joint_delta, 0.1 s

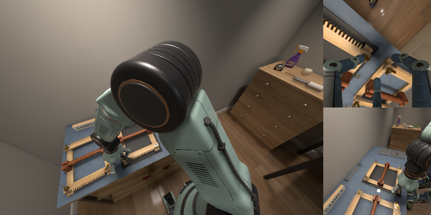R joints -40 25 118 2 28 -62, 310 304 85, -2 11 -99, -17 98 11, 68, tips 0 -40 145, 38 21 146, -37 22 145. Torso joints 281. Base. Camera 44 177 710, 61 -28 -74, -42 -91 0

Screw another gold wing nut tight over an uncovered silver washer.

R509507486424533557502t500498501i500500500m499500500
